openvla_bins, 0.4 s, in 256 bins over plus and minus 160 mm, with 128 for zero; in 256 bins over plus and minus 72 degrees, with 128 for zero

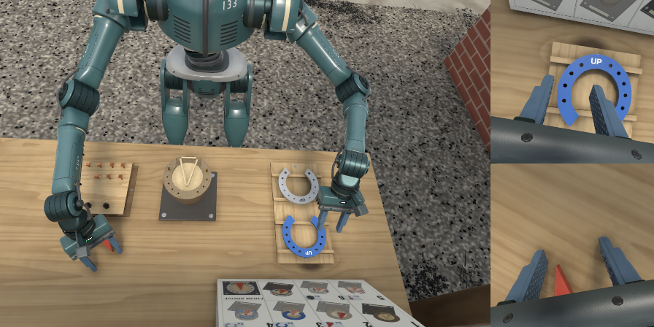R -376 254 843, 17 75 64, -75 52 -41, 62. L 236 176 875, -13 84 53, -99 -11 -7, 44. Base. Camera 913, 11 -51 -85

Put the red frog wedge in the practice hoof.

128 121 119 129 127 129 145 128 128 128 128 128 128 102 128 128 128
